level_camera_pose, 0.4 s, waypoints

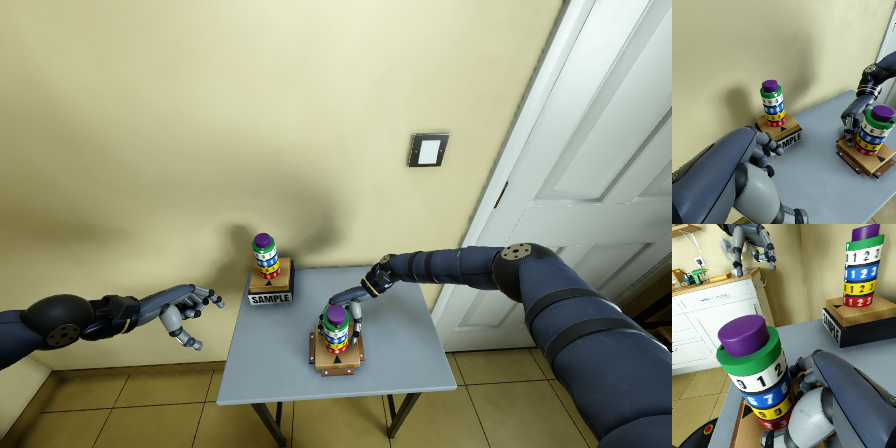R 3 637 319, -21 67 -71, -96 0 28, 46, tips 15 5 125, 15 88 126, 6 44 68, -10 40 60, -21 39 54. L -262 495 273, 50 87 -7, -15 0 -99, 51, tips 15 -2 124, 15 -92 125, 6 -44 74, -10 -41 66, -21 -39 60. Base. Camera 680, 0 64 77, 100 0 0
R501659330479567429404500528046t500500500i500500500m500500500r500500500l500500500 L434624318550587493485500401051t500500500i500500500m500500500r500500500l500500500 B500500500

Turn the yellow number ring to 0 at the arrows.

R501657330483567428403500523047t500499500m500500506r500500504l501500504 Lt500501500i500501500l501500499
